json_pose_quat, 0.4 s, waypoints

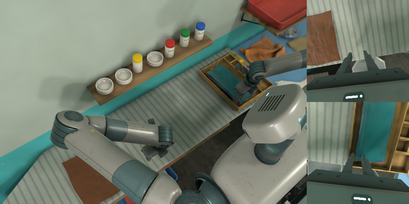R 402 -466 36, 14 -1 -99, -4 -100 0, 28. L 411 77 75, 21 -2 -98, -9 -100 0, 46. Base. Camera -24 453 1312, 44 -37 -82, -62 -78 2
{"right": {"position": [0.402, -0.466, 0.036], "rotation": [0.002, 0.997, -0.021, 0.070], "gripper": 0.028}, "left": {"position": [0.411, 0.077, 0.075], "rotation": [0.006, 0.994, -0.045, 0.104], "gripper": 0.046}, "base": [0.000, 0.000, 0.000]}

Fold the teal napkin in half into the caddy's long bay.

{"right": {"position": [0.402, -0.466, 0.034], "rotation": [0.001, 0.997, -0.022, 0.072], "gripper": 0.018}, "left": {"position": [0.411, 0.078, 0.075], "rotation": [0.009, 0.994, -0.045, 0.101]}, "base": [0.000, 0.000, -0.001]}
